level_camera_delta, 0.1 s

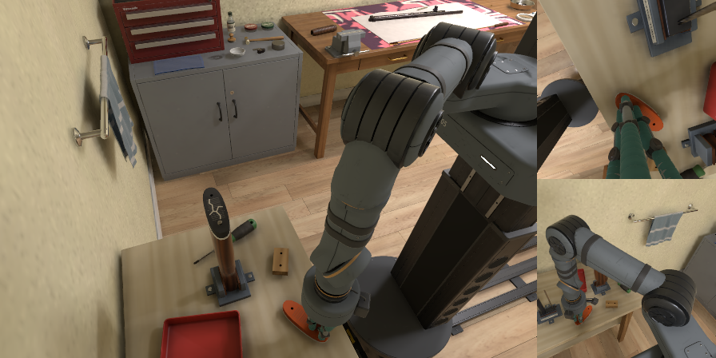R 111 739 270, 1 100 0, -74 1 -67, 17. Base. Camera 777, 0 71 70, 100 0 0

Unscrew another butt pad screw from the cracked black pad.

R500498500500501500506
